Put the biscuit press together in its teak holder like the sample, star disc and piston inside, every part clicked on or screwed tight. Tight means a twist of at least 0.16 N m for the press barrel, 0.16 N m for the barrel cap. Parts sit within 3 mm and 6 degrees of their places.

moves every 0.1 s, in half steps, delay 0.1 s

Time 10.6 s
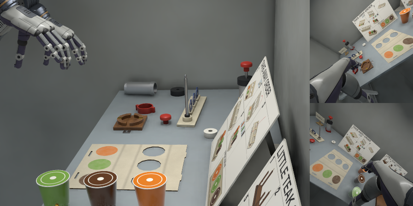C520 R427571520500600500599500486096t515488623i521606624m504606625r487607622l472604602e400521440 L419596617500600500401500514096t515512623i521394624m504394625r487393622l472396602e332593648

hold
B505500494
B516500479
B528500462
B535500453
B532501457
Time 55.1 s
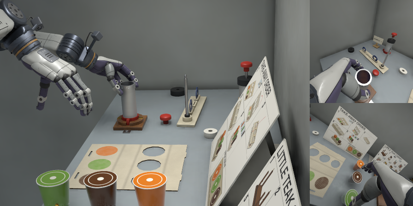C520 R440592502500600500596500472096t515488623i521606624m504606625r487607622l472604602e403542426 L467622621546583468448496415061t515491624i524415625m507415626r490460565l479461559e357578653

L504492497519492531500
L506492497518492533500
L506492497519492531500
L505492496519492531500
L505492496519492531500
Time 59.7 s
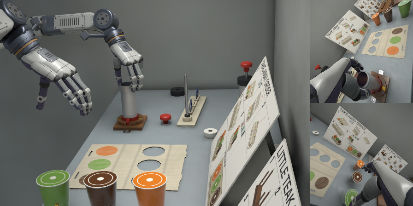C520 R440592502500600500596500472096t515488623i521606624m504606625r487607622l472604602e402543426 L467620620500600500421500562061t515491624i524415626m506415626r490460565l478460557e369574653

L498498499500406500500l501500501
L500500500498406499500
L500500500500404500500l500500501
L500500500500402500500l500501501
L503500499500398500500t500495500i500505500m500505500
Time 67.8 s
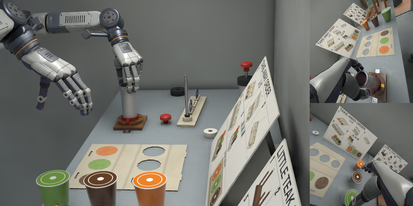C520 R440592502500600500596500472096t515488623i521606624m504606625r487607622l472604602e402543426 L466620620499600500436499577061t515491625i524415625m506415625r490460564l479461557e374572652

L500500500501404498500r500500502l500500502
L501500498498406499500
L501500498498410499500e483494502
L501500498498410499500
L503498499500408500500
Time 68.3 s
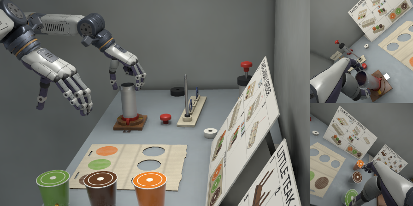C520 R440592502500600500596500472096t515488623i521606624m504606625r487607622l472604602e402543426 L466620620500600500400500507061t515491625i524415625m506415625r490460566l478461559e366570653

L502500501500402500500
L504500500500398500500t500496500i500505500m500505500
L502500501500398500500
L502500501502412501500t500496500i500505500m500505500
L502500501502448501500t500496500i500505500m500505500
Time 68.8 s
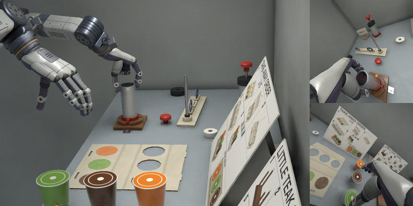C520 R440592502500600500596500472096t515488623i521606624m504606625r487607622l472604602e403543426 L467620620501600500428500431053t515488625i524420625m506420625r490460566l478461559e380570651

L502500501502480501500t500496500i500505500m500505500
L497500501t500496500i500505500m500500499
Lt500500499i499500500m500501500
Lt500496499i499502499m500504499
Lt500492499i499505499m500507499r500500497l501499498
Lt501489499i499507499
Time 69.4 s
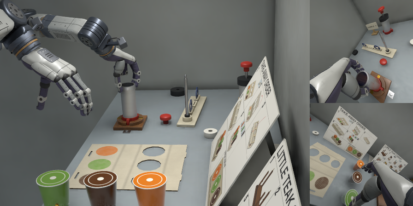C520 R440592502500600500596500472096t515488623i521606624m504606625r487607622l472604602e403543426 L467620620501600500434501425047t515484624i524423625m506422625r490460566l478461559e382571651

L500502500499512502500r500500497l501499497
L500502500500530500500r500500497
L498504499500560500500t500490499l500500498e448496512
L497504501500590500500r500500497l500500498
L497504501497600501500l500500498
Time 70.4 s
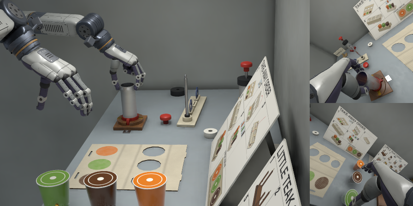C520 R440592502500600500596500472096t515488623i521606624m504606625r487607622l472604602e402543426 L467620620500600500403500525046t515483624i524423625m506422625r490459557l478459552e366568653

L500502500498588499500t500491499m500506499r500499499l500499499
L500502500500592500500
L500502500500602500500
L500502500500610500500
L500502500500614500500
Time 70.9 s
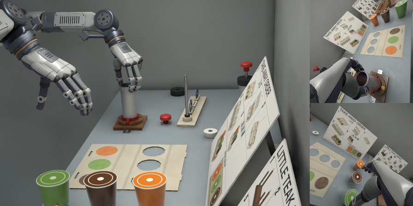C520 R440592502500600500596500472096t515488623i521606624m504606625r487607622l472604602e402543426 L467621620500600500452500588046t515484624i524423625m506423625r490458556l478458551e380571651

L500502500501604498500t500493499i500504500m500504499
L501502498500566500500t500498500i500501500m500501500
Lt500501500i500498500m500498500
Lt500503500i500496500m500496500
L497500501500490500500t500504500i500494500m500494500
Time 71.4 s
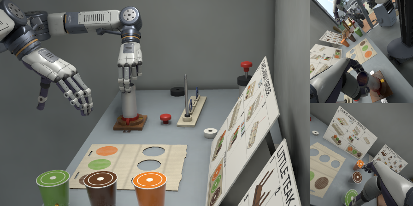C520 R440592502500600500596500472096t515488623i521606624m504606625r487607622l472604602e403543426 L467621620500600499509501600050t516486624i524422625m506421625r490458556l478458551e393572647

L500500500500456500500t499506500i500494500m500494500r500501504l500500503
L500500500502420501500t500504500l501502505
L499500502500400500500t500502500r500501507l501503506e409492528
L497498501501398498500i500499500r500501505l501502503
L500498500501400498500r500501504l500500502
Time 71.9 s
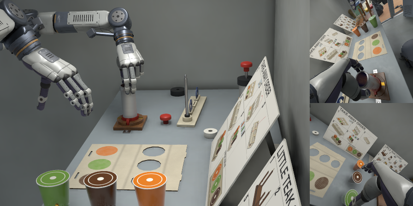C520 R440592502500600500596500472096t515488623i521606624m504606625r487607622l472604602e402543426 L467621620499600500456500590061t515491624i524416625m506415625r490459562l479460557e377571652

L501498498499402497500r500500502l500500502e435490510
L501500498498406499500r500500502
L500498500498412499500
L500498500498414499500
L500500500500414500500e497496501
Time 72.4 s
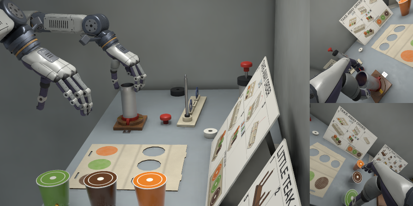C520 R440592502500600500596500472096t515488623i521606624m504606625r487607622l472604602e402543426 L467621620500600500404500529061t515492624i524416625m506415625r490460566l479461559e366567653

L501500498500412500500
L503500499500406500500
L503500499500400500500t500495500i500505500m500505500
L502500501500396500500
L502500501500408500500t500495500i500505500m500505500
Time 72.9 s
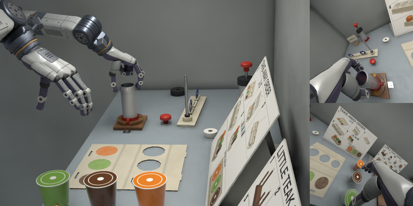C520 R440592502500600500596500472096t515488623i521606624m504606625r487607622l472604602e403543426 L467621620500600499413500451056t515489624i524418625m506418625r490460566l479461559e376569652

L502500501502442501500t500496500i500505500m500505500
Lt500496500i500505500m501500500
Lt500496500i499500500m500499500
Lt500499500i499501500m500502500
Lt500495499i499504499m500505499r500500499l500500499
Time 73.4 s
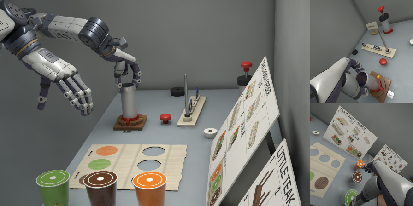C520 R440592502500600500596500472096t515488623i521606624m504606625r487607622l472604602e403543426 L467621620500600500434500425049t516484625i524421625m506420625r490460566l479461559e383570651

L500500500500500500500t500491499i500507499m500507499r500500497l500500497
Lt500489498i499508499l501500497
L498502499500512500500t501483497i499510499m500508498r500500497
L498504499500528500500t501481497i499510499m500509498r500500497l501499498
L497504501500556500500t501480496i499512498m500511497l500500498
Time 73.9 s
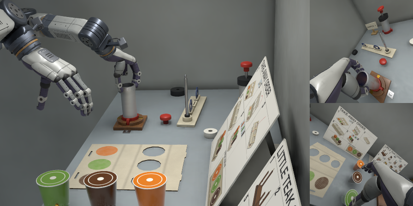C520 R440592502500600500596500472096t515488623i521606624m504606625r487607622l472604602e403543426 L467621620500600500430500428045t516483624i524423625m506423625r490460563l479460556e380570651

L497504501500584500500r500500497l500500498e429490513
L497502501500598500500r500500497l500500498
L498502499498598499500l500499498
L500502500498592499500r500499498l500499498e465480501
L500502500500588500500
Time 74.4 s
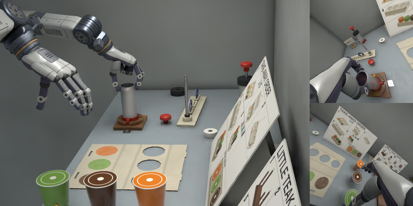C520 R440592502500600500596500472096t515488623i521606624m504606625r487607622l472604602e403543426 L467621620500600500400500493045t515483624i524423625m506423625r491460558l479460553e366566653

L500502500500584500500
L500502500500582500500r499499499l500499499
L500502500498586499500
L500502500500590500500
L500502500500598500500m500510498r500499499
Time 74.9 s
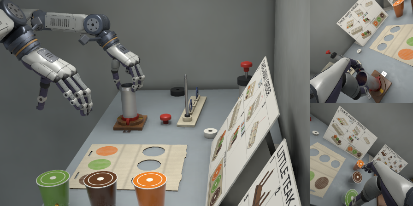C520 R440592502500600500596500472096t515488623i521606624m504606625r487607622l472604602e403543426 L467621620500600500422500562045t515483624i524423625m506423625r490458557l478458551e371568653

L500502500500602500500
L501502498500594500500
L501500498500578500500
L499500497500560500500
L498502499500546500500
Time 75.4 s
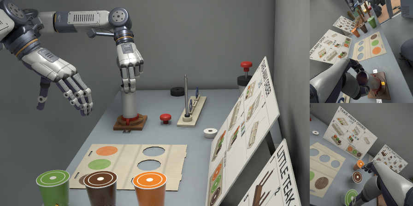C520 R440592502500600500596500472096t515488623i521606624m504606625r487607622l472604602e403543426 L467621620500600499486501599044t518483624i524424625m506424625r490458556l478458551e388572649

L498500499502534501500t496480496m500508498r500499499
L498500499502524501500
L498500499500514500500
Lt494479496
hold
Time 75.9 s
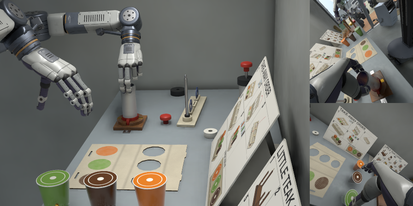C520 R440592502500600500596500472096t515488623i521606624m504606625r487607622l472604602e403543426 L467621620500600499508501600044t519483624i524424625m505425625r490457556l478458551e392572647

Lt493479496
hold
L498502499500508500500
L498502499500520500500
L498500499500520500500t493480496m502508498
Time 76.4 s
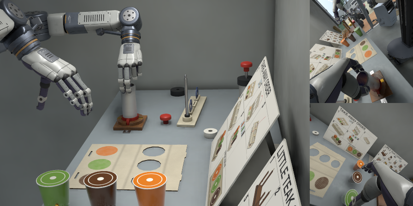C520 R440592502500600500596500472096t515488623i521606624m504606625r487607622l472604602e403543426 L467621620500600499510501599044t518484624i524424625m505424625r490457556l478458551e394573647

hold
L501502498
hold
Lt491480496i500509499
L503502499500504500500t494486497i500506499m500506498
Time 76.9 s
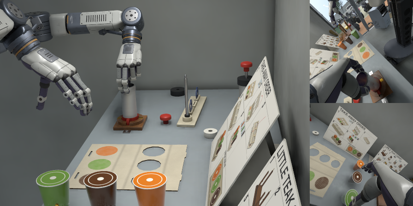C520 R440592502500600500596500472096t515488623i521606624m504606625r487607622l472604602e403543426 L466621620500600499517501599044t518484624i524425625m506424625r490457556l478458551e395573647

Lt498496500i500502500m500502500
Lt500501500i500499500m500499500
Lt500503500i500497500m500497500
L502496501500498500500t499504500i500494500m500494500r500500501
L500474500500492500500t498507500i499491500m500492500r500501502l500501501
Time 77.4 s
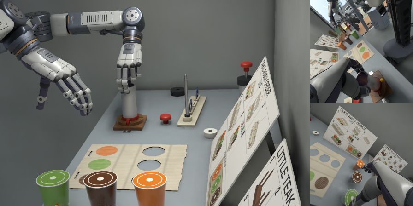C520 R440592502500600500596500472096t515488623i521606624m504606625r487607622l472604602e403543426 L467621620500600499518501598051t518487624i524422625m506420625r490457556l478458551e395573646

L505452498500482500500t497492500i500508500m500508500r500503510l501503509
L529442498500472500500t497487500i500512500m500512500
L557444495500466500500i500512500m500512500
L577454492500462500500t500490500
Re500502500 L585464490502462501500t500496500i500504500m500505500e552492472
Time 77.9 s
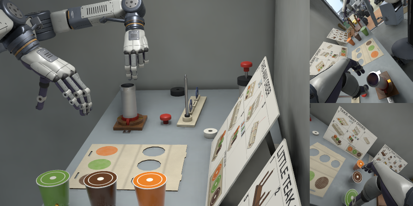C520 R440592502500600500596500472096t515488623i521606624m504606625r487607622l472604602e402543426 L476608619500600499494501600031t515476625i524431625m506430625r490460566l479461560e399572644

L590472490500460500500t500496500
L589476492501462498500t500496498i500504499m500503499l500500499
L589486492501462498500t500498500i500501500m500501500l500499500
L592492491501462498500l500499500
L592502491500462500500t500501501l500500501
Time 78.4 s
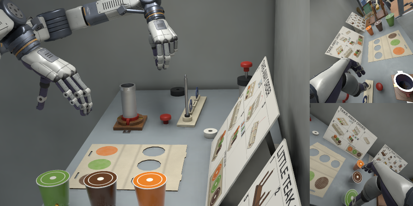C520 R440592502500600500596500472096t515488623i521606624m504606625r487607622l472604602e403543426 L499603617500600499461501592023t515472624i524434625m506434625r490460566l479460559e414570635

L587510491500464500500
L567518494503470499500
L543520496503478499500
L522516501501486498500
L512510500
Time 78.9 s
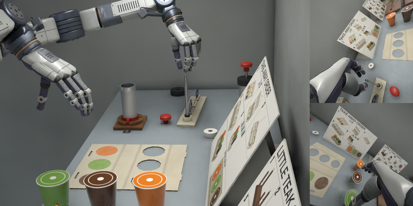C520 R440592502500600500596500472096t515488623i521606624m504606625r487607622l472604602e403543426 L514606615500600500441500580023t515472625i524434625m506434625r490460566l479461560e424570626

hold
hold
hold
hold
L499504502
L499520502
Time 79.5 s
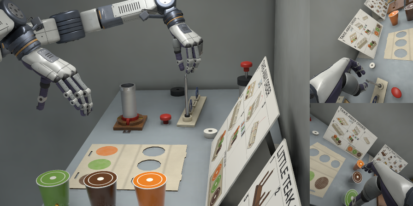C520 R440592502500600500596500472096t515488623i521606624m504606625r487607622l472604602e403543426 L515607615500600500440500580023t515472625i524434625m506434625r490460566l479461560e424571626

L498540499
L498556499e490514510
L498560499
L497562501
L498560499502500501500
